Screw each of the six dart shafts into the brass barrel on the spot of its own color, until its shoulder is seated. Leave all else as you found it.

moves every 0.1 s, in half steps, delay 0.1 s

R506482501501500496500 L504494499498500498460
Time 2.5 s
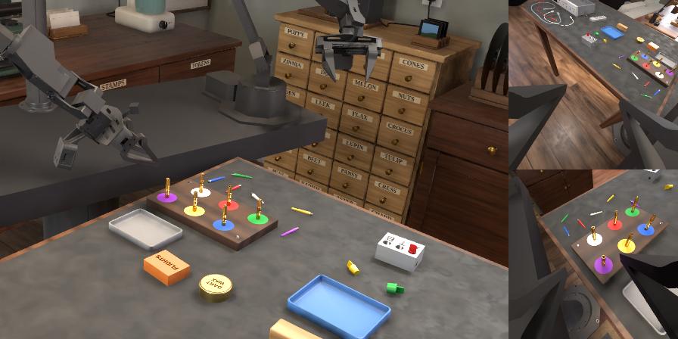C524 R461623528569568525539494408066 L557599600503564423400503499066

R503476484502504498500 L499498492504514490460
R499466455506508501500 L495506483514536478470
R498454415510516504500 L487512467522566463500
R504438377512522504500 L481518456528592450500
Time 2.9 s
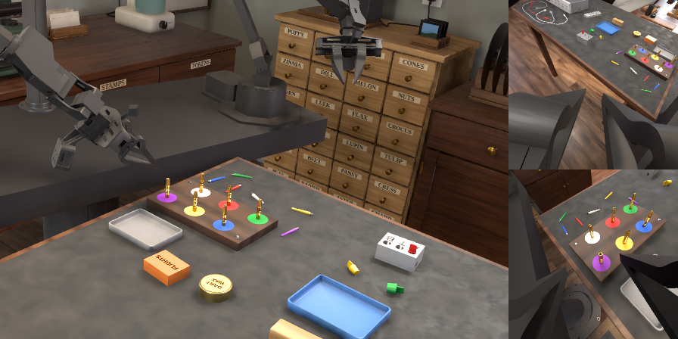C524 R460623525568569525538496407066 L556600598498567426401508510018

R507426355513528504500 L478524450530608442500
R510418350512528504500 L476528447528616438500
R508416351512528502500 L476528446524618437500
R510416354510528500500 L476528446520620438500
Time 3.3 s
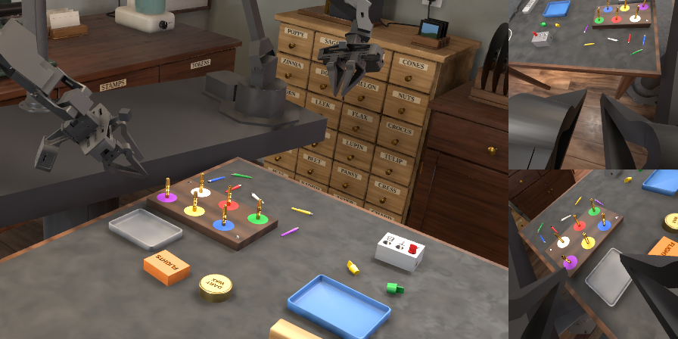C524 R461616502567572519522505403066 L551605591481581445431529566018

R508416353508528499500 L477526444518624438500
R505418355508530499500 L477524442516626440500
R503422355508530499500 L477522440514626441500
R506428351508528501500 L478522438513628443500
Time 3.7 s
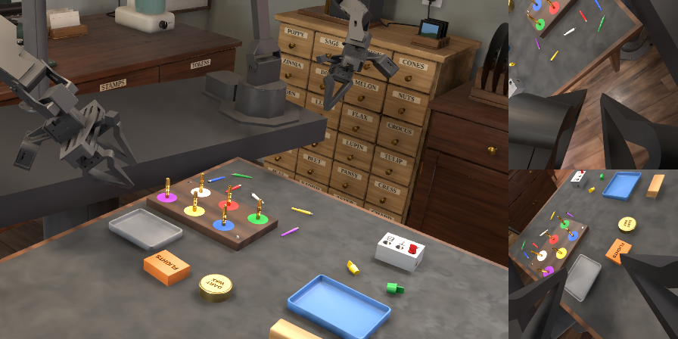C524 R460609479566574512506512401066 L545611583479593470503532595018

R504430349506528503500 L478522436511628445500
R502432348506528503500 L478520434511630447500
R500446364504526503500 L478522434510630449500
R498454388502520502500 L481524432512630449500
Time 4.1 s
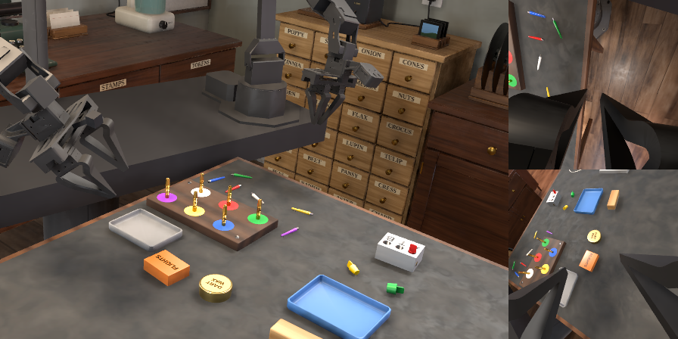C524 R460600455565576505489516402066 L540616574492599489573514567018

R500464425500514500500 L479524430514630452500
R502472460 L477524429516630452500
L475522427518632452500
L474520425520632453500
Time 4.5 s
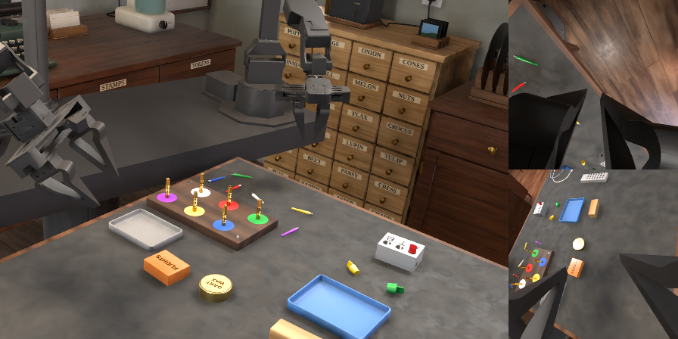C524 R459597443564577501481517403066 L536621565513599497599487498018

L474518423522630453500
L472522423524628453500
L472522421526628454500
L470524420530628452500
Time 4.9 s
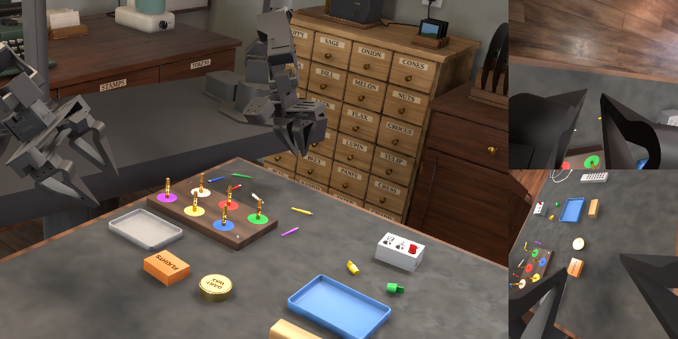C524 R459597443564577501481517403066 L531627555535594494565471429018

L469522418532626451500
L465522415535624449500
L466520420530612452500
L471514430525592459500
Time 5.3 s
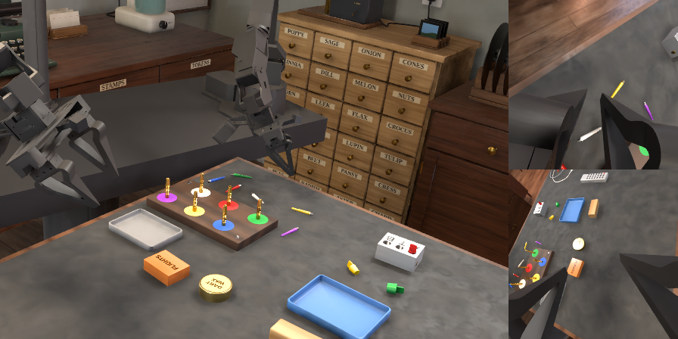C524 R459597443564577501481517403066 L526632543551584482493483402018

L480506448515564470500
hold
L494492477
hold
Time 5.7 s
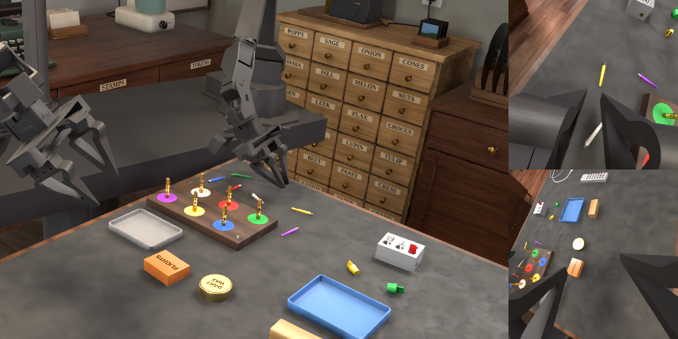C524 R459597443564577501481517403066 L523635537555578472459497409018

hold
hold
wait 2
L512500476498502500500
L526508464500502498500
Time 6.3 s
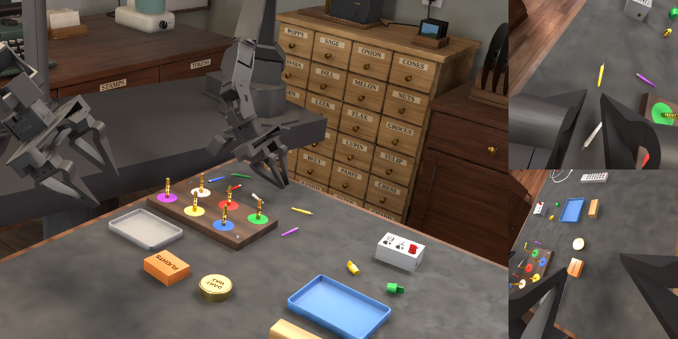C524 R459597443564577501481517403066 L524635537556578472458497409018

L540518454
L544522452498500498500
L535520457
L524516465
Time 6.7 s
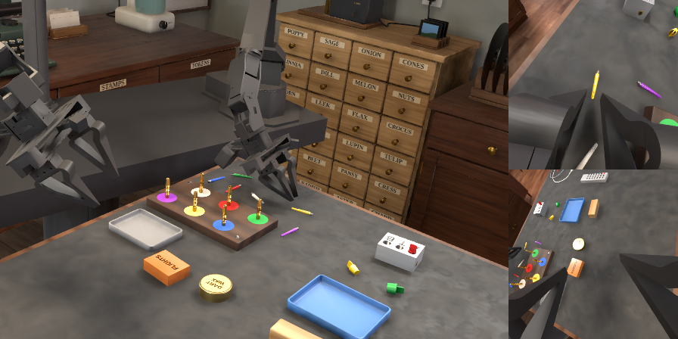C524 R459597443564577501481517403066 L529639532556578473458499409018

L512512478498502500500
L504510487
L501504492498502500500
hold
